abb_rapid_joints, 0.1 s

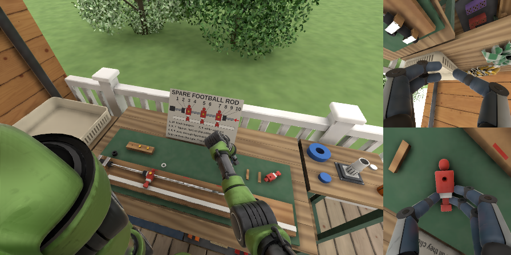R joints -39 41 45 -41 -83 -107, 594 98 35, -10 -15 -98, -84 55 0, 19, tips 0 -21 144, 12 20 146, -12 10 147. L joints 75 -3 127 -37 -83 -89, 150 689 184, 22 60 -77, -94 35 0, 18, tips 0 18 129, 12 -17 131, -12 -17 131. Torso joints 630. Base. Head 29 47. Camera 102 39 837, 60 33 -73, 48 -88 0
T_ROB_R: MoveAbsJ [-39.3,41.4,44.7,-41.0,-83.3,-107.1], vmax, fine, tool0;
T_ROB_R: g_MoveTo 19.2;
T_ROB_R: Set_thumb [0.0,-21.4,144.4];
T_ROB_R: Set_index [11.5,20.2,146.0];
T_ROB_R: Set_middle [-11.5,9.6,146.6];
T_ROB_L: MoveAbsJ [74.6,-3.4,127.4,-37.0,-83.0,-89.2], vmax, fine, tool0;
T_ROB_L: g_MoveTo 18.2;
T_ROB_L: Set_thumb [0.0,18.2,129.4];
T_ROB_L: Set_index [11.5,-17.3,130.7];
T_ROB_L: Set_middle [-11.5,-16.9,130.8];
Set_torso [629.7];
Set_base [0.0,0.0,0.0];
Set_head [28.5,46.9];

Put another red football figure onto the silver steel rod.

T_ROB_R: MoveAbsJ [-39.3,41.3,45.3,-41.0,-83.7,-107.4], vmax, fine, tool0;
T_ROB_R: g_MoveTo 4.3;
T_ROB_R: Set_thumb [0.0,-14.6,142.5];
T_ROB_R: Set_index [11.5,15.1,144.9];
T_ROB_R: Set_middle [-11.5,1.5,143.5];
T_ROB_L: g_MoveTo 18.5;
T_ROB_L: Set_thumb [0.0,18.4,129.8];
T_ROB_L: Set_index [11.5,-17.4,130.7];
T_ROB_L: Set_middle [-11.5,-16.2,131.0];
